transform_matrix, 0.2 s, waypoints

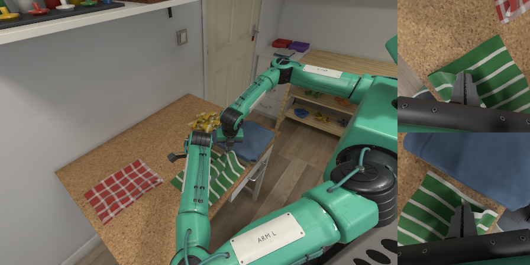R 520 101 891, 13 -16 -98, -77 -64 0, 2. L 528 345 895, 14 15 -98, 72 -69 -1, 2. Base. Camera 175 654 1555, 52 -54 -66, -75 -66 -4
right matrix: 0.623 -0.771 0.129 0.520 -0.754 -0.637 -0.164 0.101 0.209 0.005 -0.978 0.891; gripper: 0.002
left matrix: 0.678 0.722 0.136 0.528 0.706 -0.692 0.154 0.345 0.205 -0.009 -0.979 0.895; gripper: 0.002
base: 0.000 0.000 0.000

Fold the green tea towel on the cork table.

right matrix: 0.616 -0.777 0.133 0.543 -0.760 -0.630 -0.159 0.101 0.207 -0.003 -0.978 0.881; gripper: 0.000
left matrix: 0.678 0.722 0.139 0.550 0.705 -0.692 0.156 0.345 0.208 -0.008 -0.978 0.884; gripper: 0.000
